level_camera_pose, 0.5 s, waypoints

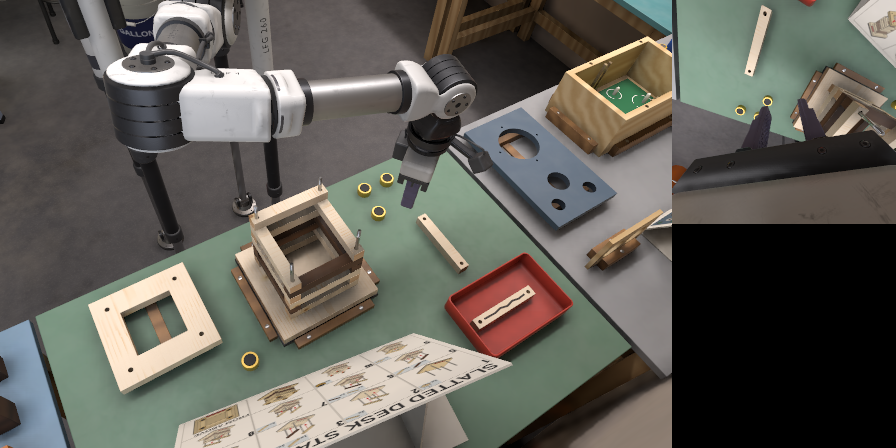R 169 651 512, 0 100 1, -36 0 -93, 38. Base. Camera 841, 5 83 56, 100 -6 0
R542663378500600501464500407038 B500500500

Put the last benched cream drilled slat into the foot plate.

R565689380500600501418501443038
